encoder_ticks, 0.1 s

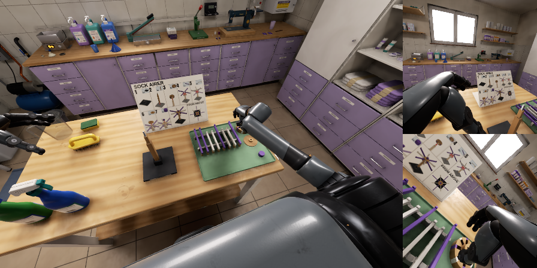R joints -1 48 -13 102 18 -51 29, 574 -420 133, 13 -15 -98, 99 -6 14, 54, tips 17 12 123, 27 82 124, 6 82 124, -13 41 66. L joints -6 72 17 114 107 -52 18, 539 333 378, 7 -69 -72, -99 7 -16, 96, tips 17 13 122, 29 -106 123, 6 -107 125, -18 -107 121. Torso joints 847. Base. Head -20 52. Camera 121 -26 716, 58 -21 -78, -34 -94 0
2041,2589,1904,3214,2255,1473,2382,54,17,12,123,27,82,124,6,82,124,-13,41,66,1977,2866,2244,3342,3264,1456,2254,96,17,13,122,29,-106,123,6,-107,125,-18,-107,121,847,0,0,2048,1820,2635

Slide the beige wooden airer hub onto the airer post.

2115,2606,1917,3106,2379,1444,2357,54,17,12,123,26,83,124,6,82,124,-13,40,66,1978,2866,2243,3341,3265,1455,2254,96,17,13,122,29,-106,124,6,-107,125,-18,-107,121,847,0,0,2048,1820,2634
